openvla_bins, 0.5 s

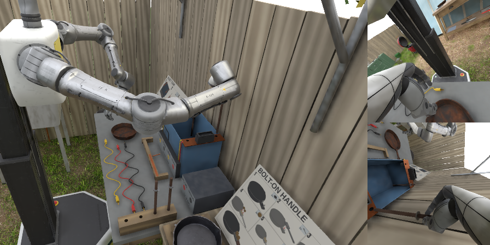R 184 -134 1118, 53 45 72, -52 -50 69, 0, tips 17 40 133, 17 60 135, 7 48 68, -11 47 60. L -426 -44 1460, -9 85 52, 55 -39 74, 45, tips 14 -20 134, 25 -81 135, 6 -82 135, -11 -82 131. Base. Camera 918, 9 -85 -52

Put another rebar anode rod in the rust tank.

129 133 132 128 128 128 0 127 128 128 128 128 128 128 128 128 128 128 128 128 128 128 128 128 128 111 128 128 128 128 128 128 128 128 128 128 128 128 128 128 128
